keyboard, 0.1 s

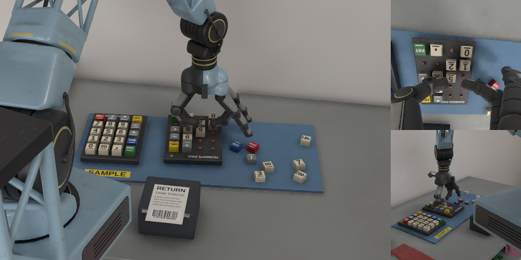R 50 941 1335, 5 100 0, 100 -5 -2, 26, tips 0 -27 158, 30 107 170, 0 22 160, -30 106 171. Camera 998, 2 58 81, 100 -3 0

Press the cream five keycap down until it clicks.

> d5 f2 l1 x2 thumb 0 1 0 index 0 4 -2 ring 0 6 -5
